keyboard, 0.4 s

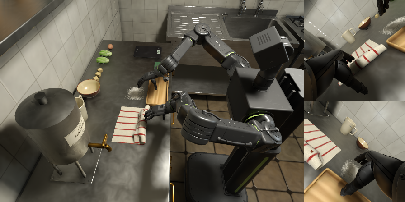R -17 758 840, -10 99 0, -99 -10 6, 81, tips 13 -11 103, 18 89 104, 3 90 105, -11 90 102, -24 88 86. L 27 790 639, -20 98 2, 98 20 -6, 81, tips 13 9 103, 18 -87 105, 3 -88 105, -11 -89 102, -23 -84 88. Base. Camera 1759, 1 72 69, 100 -1 0

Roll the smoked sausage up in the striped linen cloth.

R> d1 r1 w3 L> d1 w1
